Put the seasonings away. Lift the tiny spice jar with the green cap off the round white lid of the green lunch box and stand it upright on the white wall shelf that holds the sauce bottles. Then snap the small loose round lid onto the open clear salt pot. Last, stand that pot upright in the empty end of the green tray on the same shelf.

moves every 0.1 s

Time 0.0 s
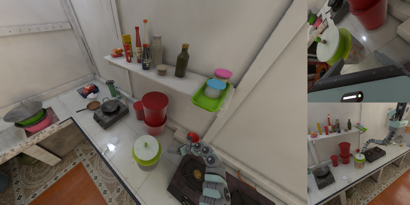C543 R539720343442574533577537552110e570654266

hold
R500498500
R500491500e500491500
R500482500e500482500
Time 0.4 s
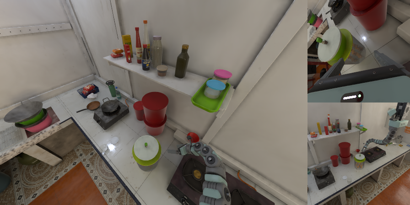C543 R539720343442574533577538551110e570655266

R500476500e500475499
R500474499e501474499
R500474500e501475500
R500478500e499477500
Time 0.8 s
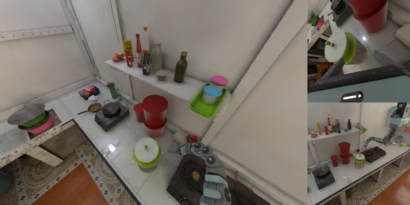C543 R539719343442574533577537551110e570655265

R500485500e499482501
Re499492501
Re500497501
R500501499
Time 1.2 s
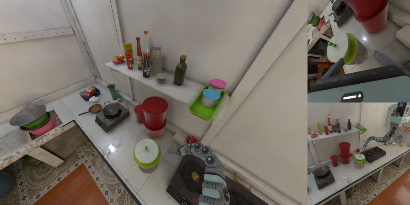C543 R539721342442574533577538552110e569655266

Re502501499
hold
R501500499500501500497
R502498497502503498500
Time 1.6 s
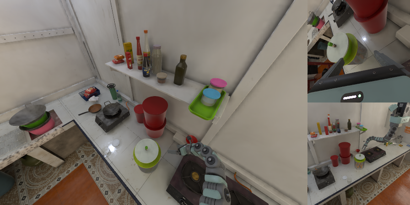C543 R540720342442574534578537551110e570654265

R502497494504505497493
R500495491506507497500
R501495488508510496489
R502494485510512495500
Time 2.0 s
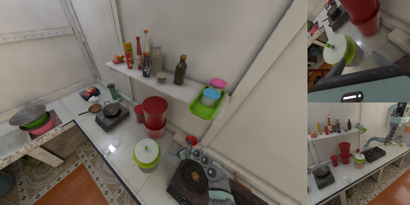C543 R540718338452574547586527544096e572655251

R501493483510513495494e503497448
R502492483511513494500e499498450
R502492483511513494495e495498453
R501492483511513495500e492499457
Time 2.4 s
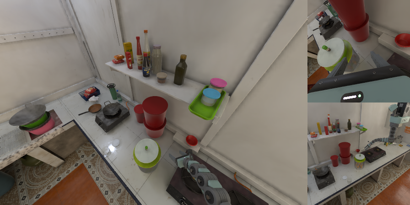C543 R541715331470570565595513529085e572653231

R501491484511512496495e488504460
R501493485510511496500e480515461
R501493488509510496497e472524464
R502493490508509497500e471523470
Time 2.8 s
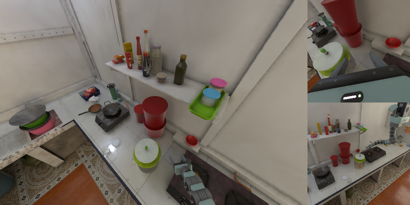C543 R541712324486562577599504515077e563658215

R504494492506507497500
R502496494504505497500
R501498495503504498500
R502498497
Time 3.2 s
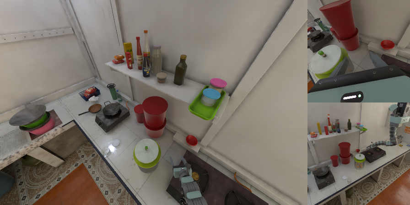C543 R542711322493558581600500508077e554664207

R502499499501501500500
R501499500
hold
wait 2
B501501499
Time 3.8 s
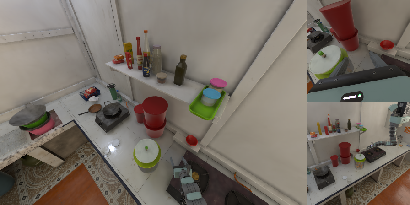C543 R542710322494557582600500508077e553665206

B505504495
B510509491
B515514486
B520518482
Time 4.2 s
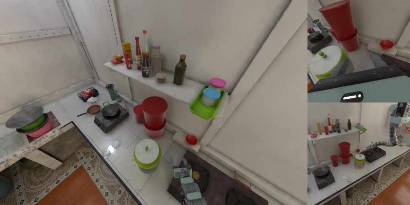C543 R542710322494557582600500508077e553664206

B525522478
B530525474
B534528470
B537532466
